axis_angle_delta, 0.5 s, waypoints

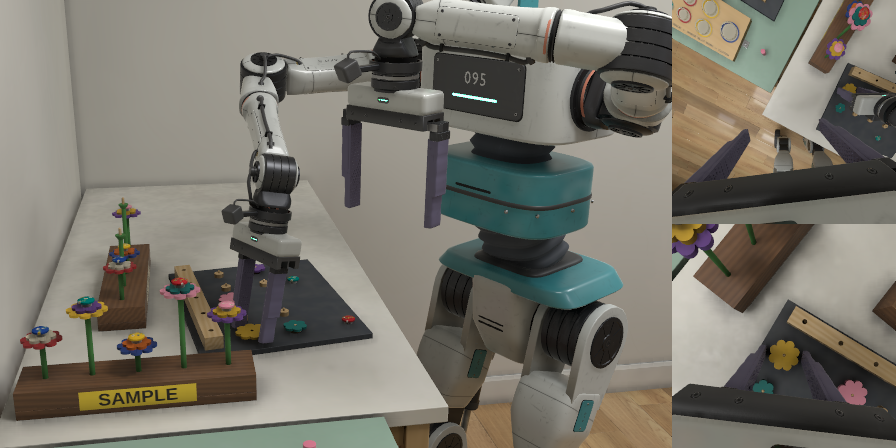R 529 -113 27, 20 1 -98, 4 -100 0, 66. L 460 138 281, 0 0 -100, 17 -99 0, 128. Camera 1198 937 602, -60 -74 -30, -78 62 1

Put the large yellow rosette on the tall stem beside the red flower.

right position: 0.0 0.0 0.0; rotation: -0.25 -0.97 -0.01 0.5; gripper: 4.3
left position: 0.0 0.0 0.0
